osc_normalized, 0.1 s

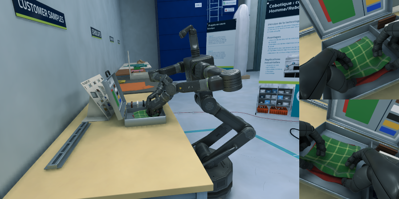R 389 241 842, 0 37 -93, 100 6 2, 31, tips 15 24 124, 24 70 126, 6 70 125, -10 40 65, -22 39 58. L 384 343 841, 4 -38 -93, -100 -6 -2, 31, tips 15 -24 124, 24 -70 125, 6 -70 125, -10 -40 65, -22 -39 57. Base. Camera 394 1469 1245, 2 -96 -26, -100 0 -7

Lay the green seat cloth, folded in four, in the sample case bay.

[0.005, 0.001, 0.005, 0.000, 0.000, 0.000, 0.35, 0.000, 0.000, 0.000, 0.000, 0.000, 0.000, 0.000, 0.000, 0.000, 0.000, 0.000, 0.000, 0.000, 0.000, 0.000, 0.001, -0.004, 0.011, 0.000, 0.000, 0.000, 0.32, -0.001, 0.008, 0.001, 0.000, -0.007, 0.000, 0.002, -0.008, 0.001, 0.000, 0.000, 0.000, 0.000, 0.000, 0.000, 0.000, 0.000, 0.000]
